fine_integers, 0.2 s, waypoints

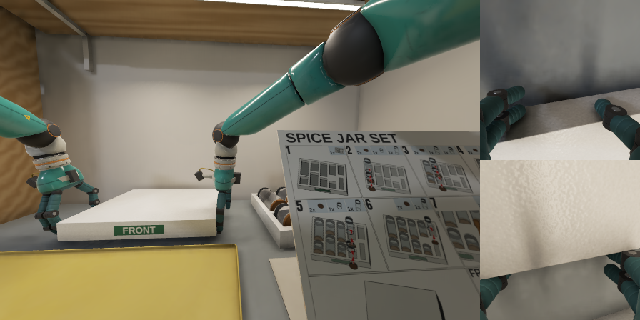R 654 -28 37, 16 4 -99, 98 -16 15, 100, tips 0 -59 146, 12 58 146, -12 58 146. L 681 369 43, 16 -18 -97, 96 -18 20, 78, tips 0 48 146, 12 -47 147, -12 -47 146. Base. Camera 188 -13 236, 99 -14 -8, -14 -99 0
65391,-2751,3651,23278,19915,2272,10008,0,-5917,14581,1151,5816,14627,-1152,5785,14643,68140,36852,4345,22387,18337,153,7779,0,4808,14589,1152,-4677,14674,-1152,-4686,14643,0,0,0

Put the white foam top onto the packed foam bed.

65088,-3506,6553,23265,19896,2460,9941,0,-5871,14595,1151,5789,14596,-1152,5805,14704,67570,35005,7147,22334,18309,59,7830,0,4816,14605,1152,-4714,14674,-1152,-4725,14643,-9,-20,2
